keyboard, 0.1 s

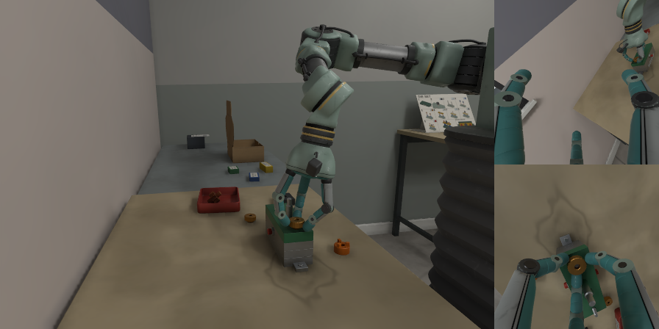R 91 248 583, -23 97 -9, -76 -12 63, 30, tips 0 -22 147, 20 12 146, -20 11 147. L 272 12 213, -89 11 44, 46 21 86, 142, tips 0 82 147, 71 -41 147, -71 -41 147. Base. Camera 337, 0 23 97, 100 2 0

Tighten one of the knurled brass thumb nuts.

R> x17 thumb 0 -2 0 index -1 -1 0
